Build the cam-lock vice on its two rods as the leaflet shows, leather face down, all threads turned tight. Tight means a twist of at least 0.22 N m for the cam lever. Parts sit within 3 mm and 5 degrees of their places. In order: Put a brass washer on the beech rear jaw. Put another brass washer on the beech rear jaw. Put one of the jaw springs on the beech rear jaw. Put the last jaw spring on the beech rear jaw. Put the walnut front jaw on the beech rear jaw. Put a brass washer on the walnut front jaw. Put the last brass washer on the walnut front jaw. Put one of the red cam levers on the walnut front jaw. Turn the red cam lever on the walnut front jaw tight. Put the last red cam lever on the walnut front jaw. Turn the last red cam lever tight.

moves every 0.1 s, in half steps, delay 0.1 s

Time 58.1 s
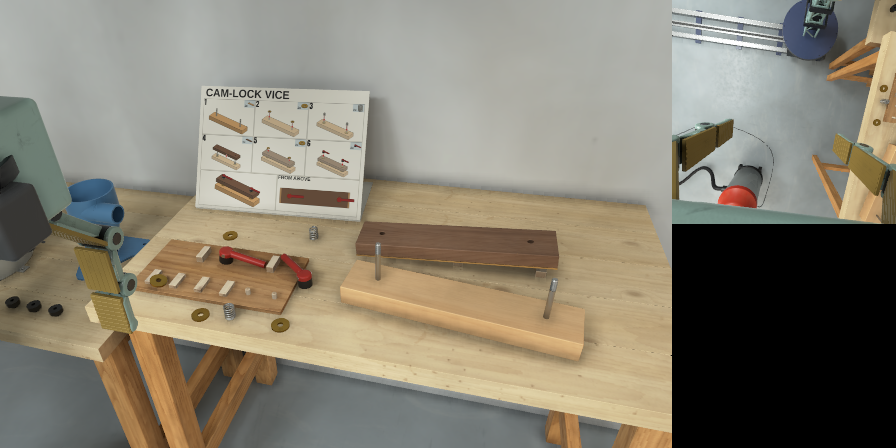C533 R443588317500600500527500596176e372418355

hold
R503498512
R507494531500498500491
R515504567498492500500
R523522600498484500483
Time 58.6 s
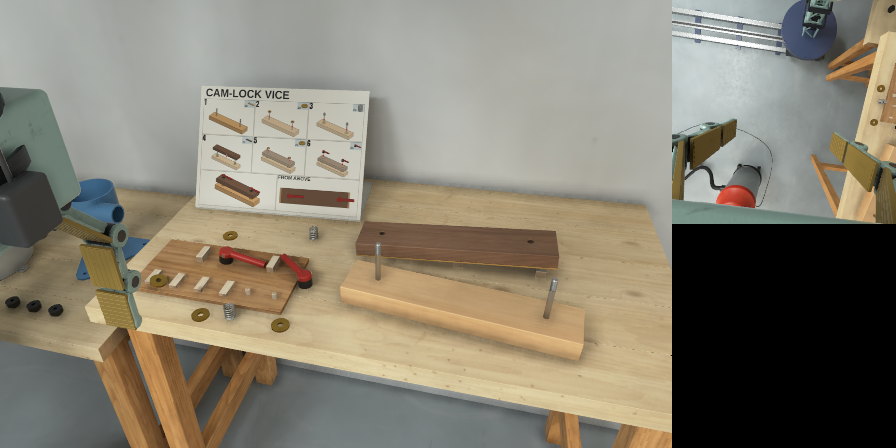C533 R444588322500600500526500597167e372417357

R529542620498470502500
R529552622498458502475
R529558620498452502500
R529564620498448504474
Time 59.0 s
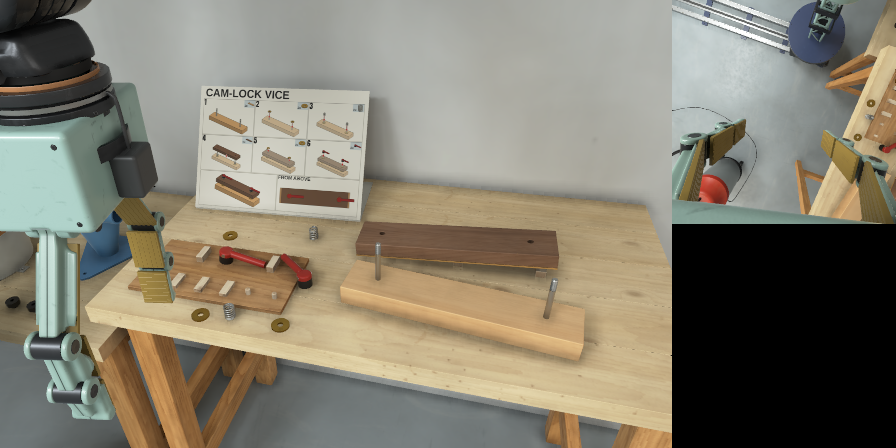C533 R450596345499600497503503600135e379419368

R529568618500448504500
R529572618500448504474
R529572614500448504500
R529576614500446504474
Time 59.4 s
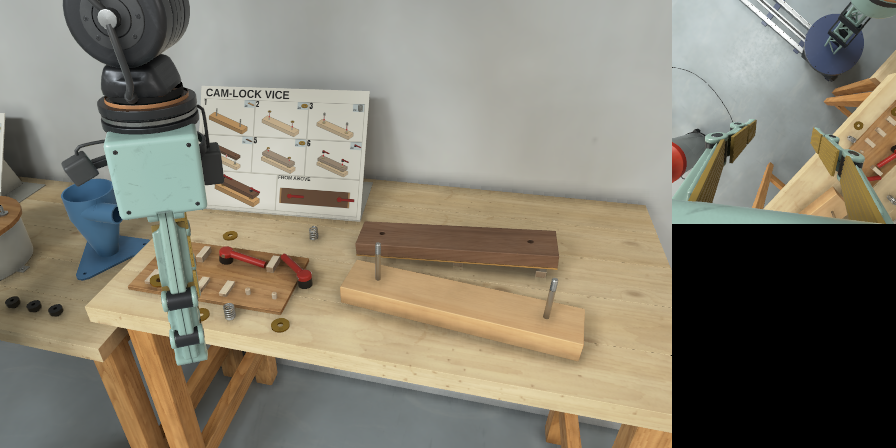C533 R456610370496600493466506594100e393426381

R528578612502446504500
R526580612502446504474
R528580610502448504500
R528582610501448506479
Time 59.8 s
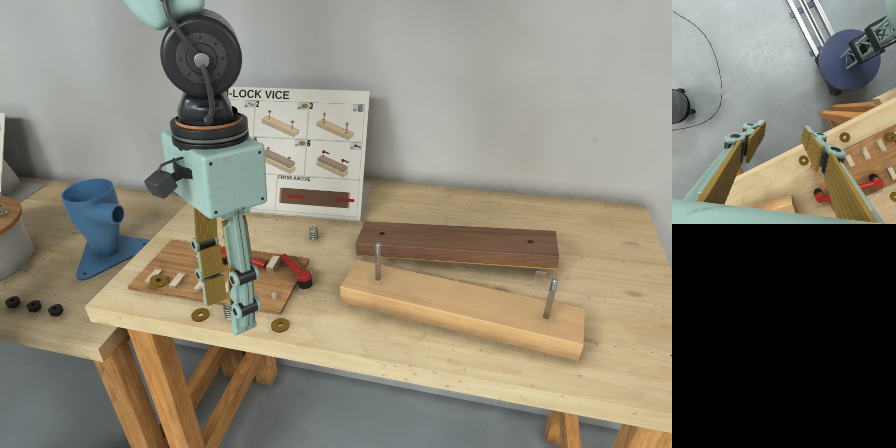C533 R461626392495599490433504574065e408437397

R526582608501452506500
R526586606503456506493
R522580594504468502500
R521572578504480500500
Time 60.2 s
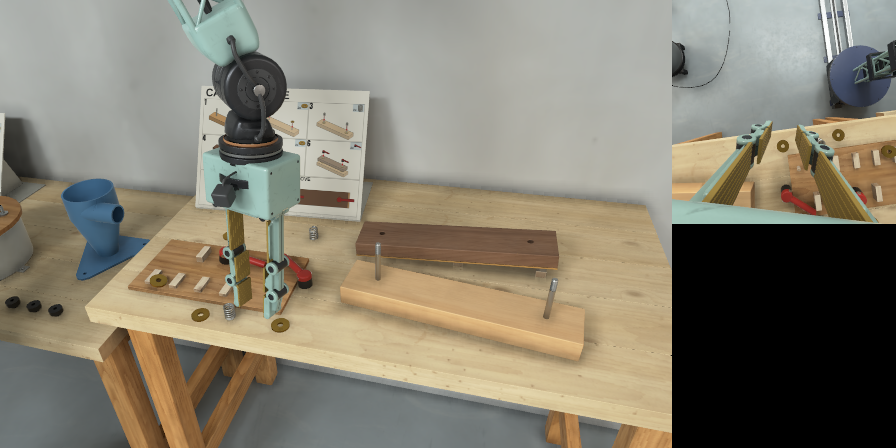C533 R467643414493599486413500549048e421452415

R514556555504490498500
R509540529
R505522511504500498500
R502508504
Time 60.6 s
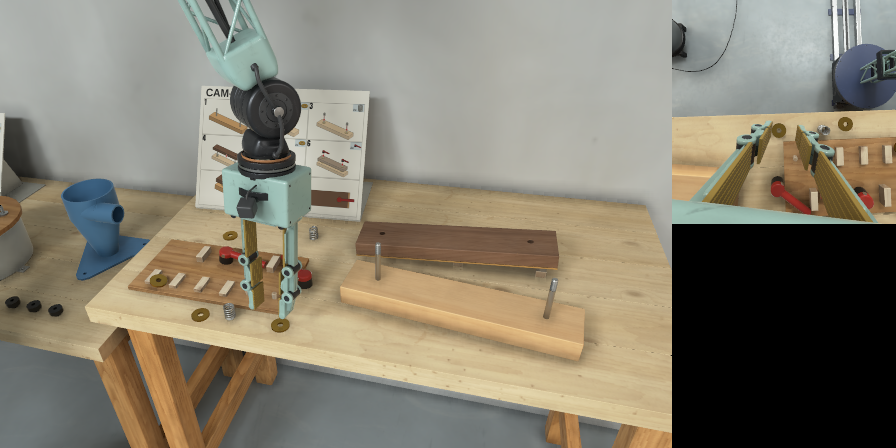C533 R469654424493599486410500543048e427462425

hold
hold
hold
hold
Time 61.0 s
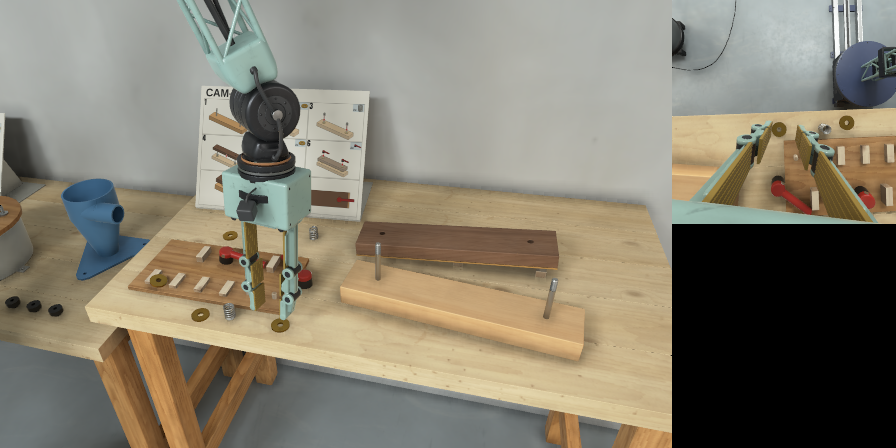C533 R469655425494599487410500543048e428463425

hold
hold
R505508493
R509514489
R509520489
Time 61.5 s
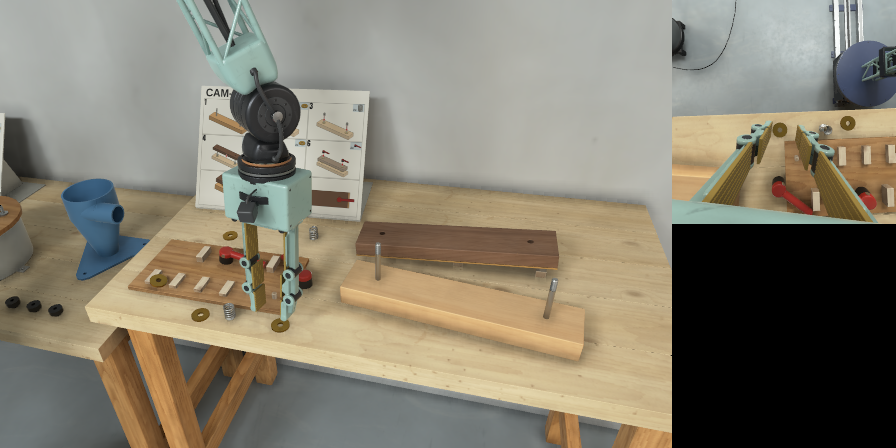C533 R470655424494599487410500543048e428463424

R505520493
R502524496
R502528498
R500524498
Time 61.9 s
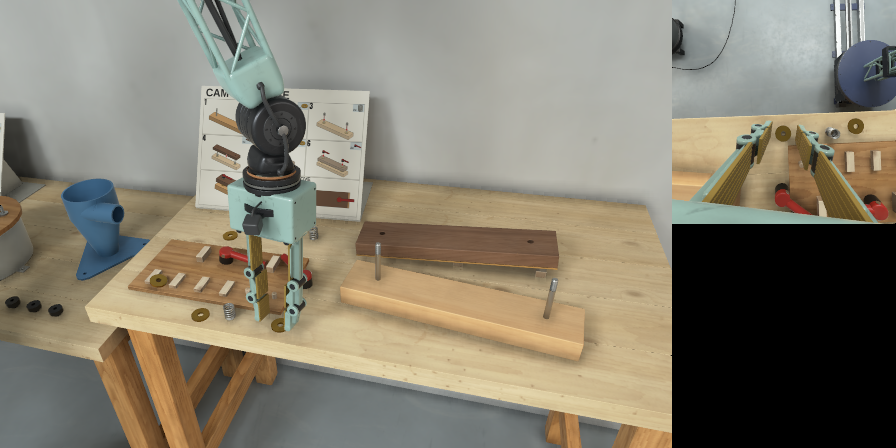C533 R471660423494599488410500543048e431467423

R500520500
R498512500
R500508500
hold
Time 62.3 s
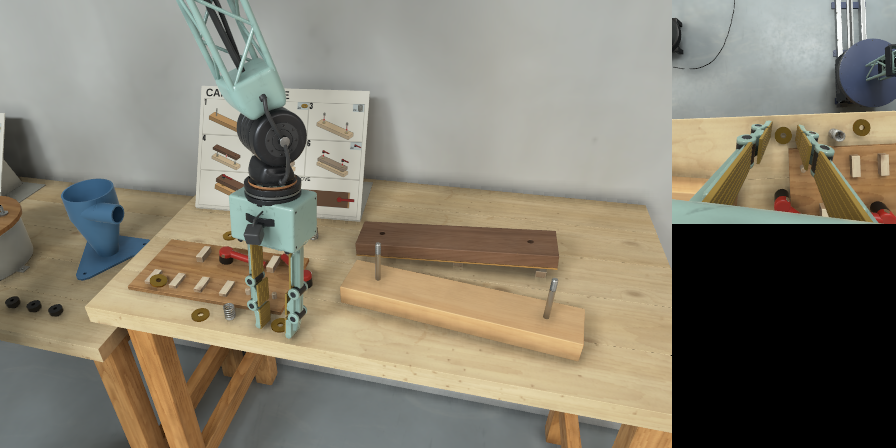C533 R471664423494599487410500543048e433470424

hold
R500502500500500500490
R500502500500500500490
R500502500500500500490
R500502500500500500479
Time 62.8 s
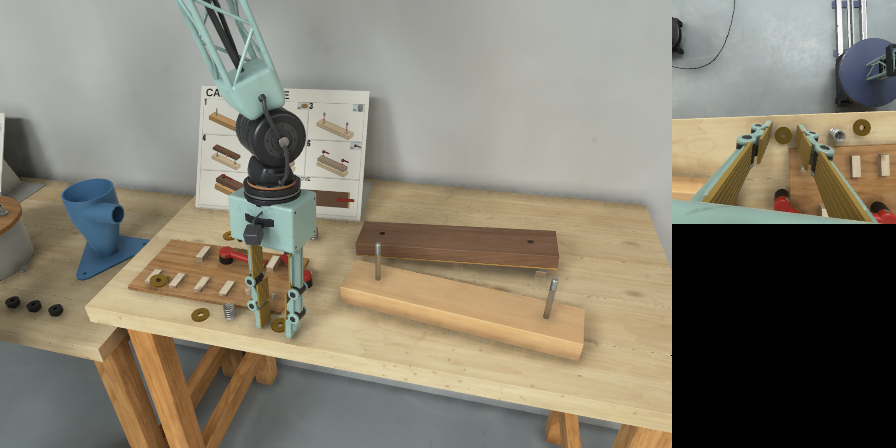C533 R471664423494599488410500543044e433470424

hold
hold
hold
hold
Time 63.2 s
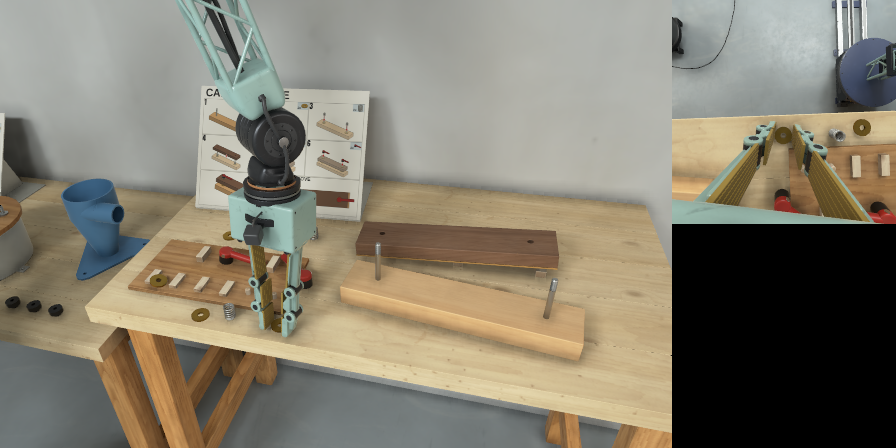C533 R471664423494599488410500543032e433470424

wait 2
R502484500
R506462503500498500500
R528436519500488500500
R554424534500476502500
R575418546500464502500
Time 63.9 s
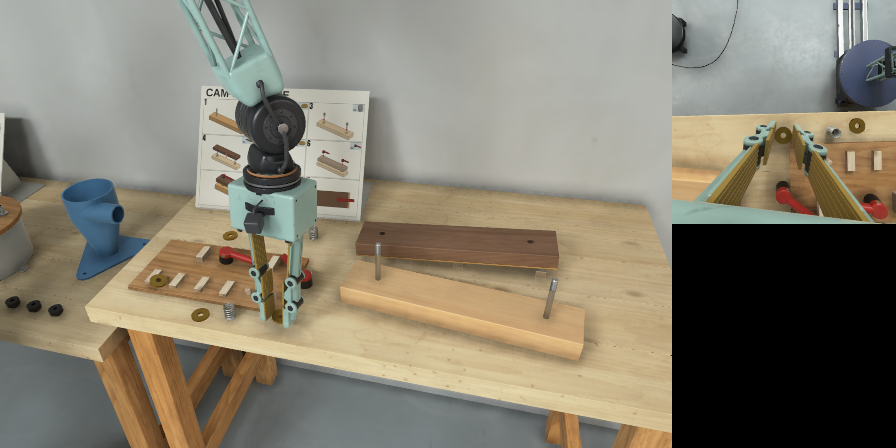C533 R473657424495599488408501540032e430465423

R584420551500454500500
R588424553500450498500
R590430554500448498500
R590438555500450498500
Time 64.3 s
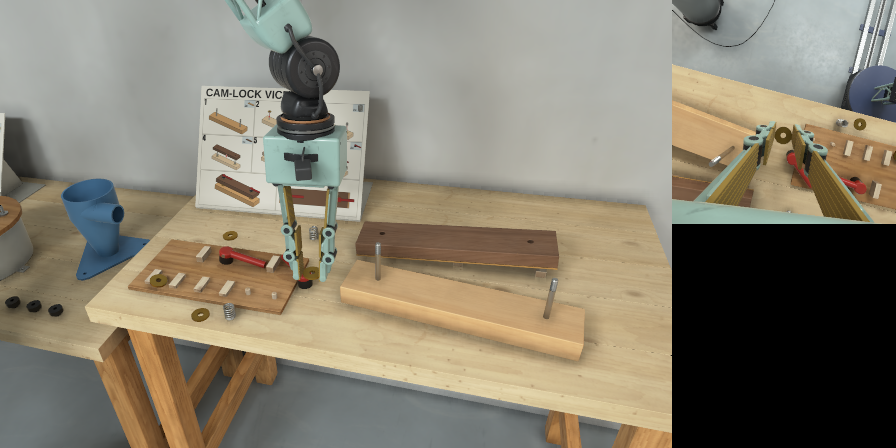C533 R489640434498599487401499512032e425460427

R588444555500454498500
R582462549500464496500
R569480541502476496500
R545502527
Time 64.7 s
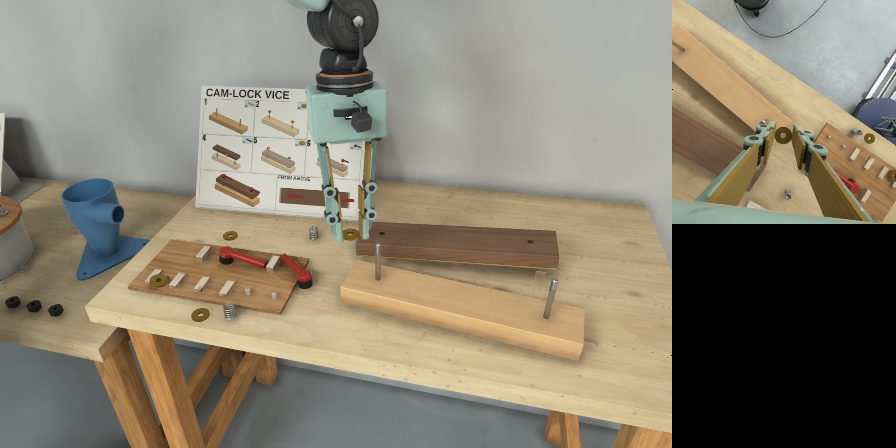C533 R507629444501599486402498480032e425462432

R522512514502496498500
R507514505
hold
R500498500500500498500
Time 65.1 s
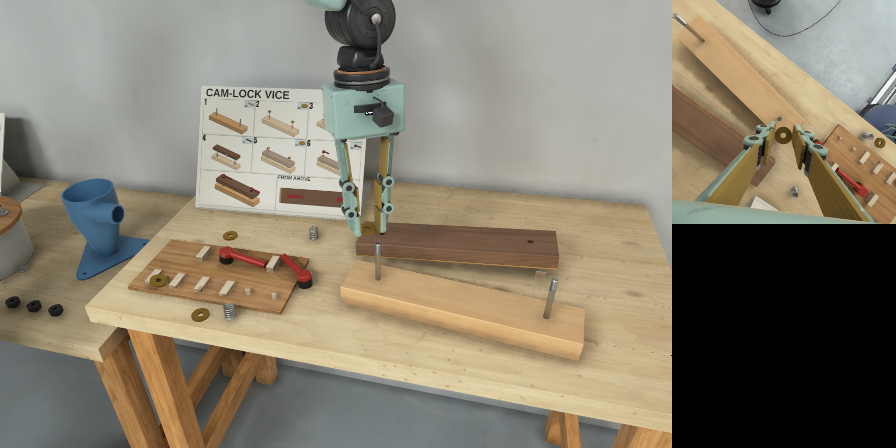C533 R513630448503599487403499475032e427466434

hold
hold
hold
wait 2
R510504485
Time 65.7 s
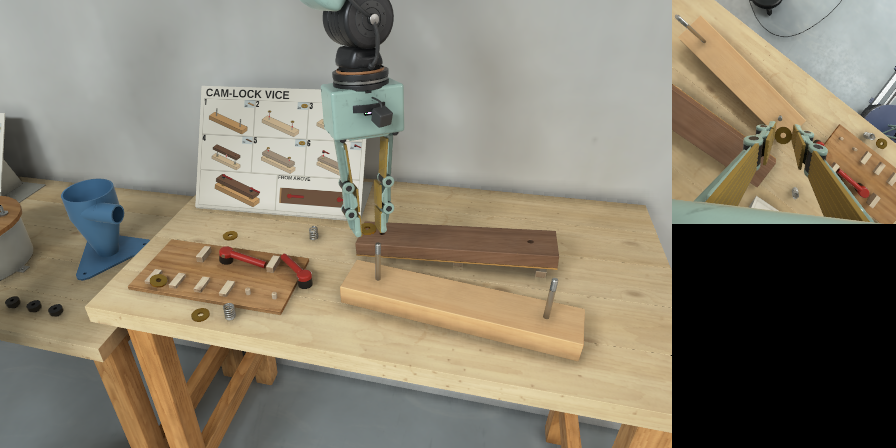C533 R513630448503599486403500475032e427466434

R521508470
R524510465
R519508472
R510508485
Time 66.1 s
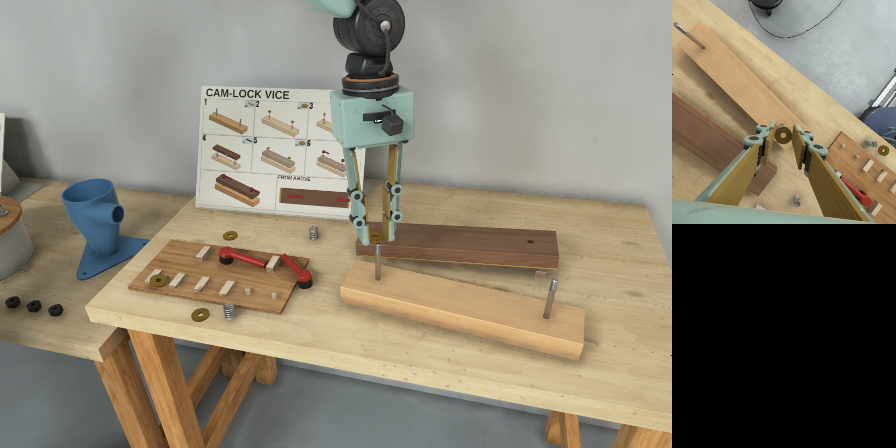C533 R517631443503599487403499475032e429468431

R503512494
R500510500
R498510502
R500510500
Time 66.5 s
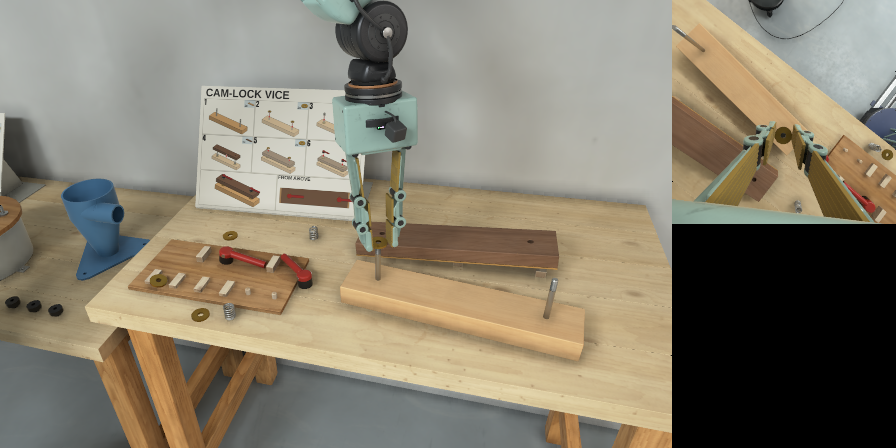C533 R518633441503599486403500475032e431469430

R500510500
hold
hold
hold
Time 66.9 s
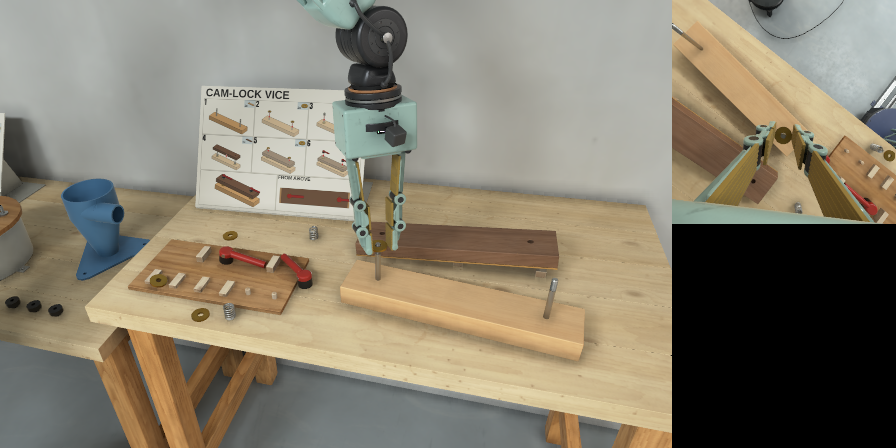C533 R517635441503599486403500475032e431471430

R500514500
R500526500
R500530500
R500518500
R500510500
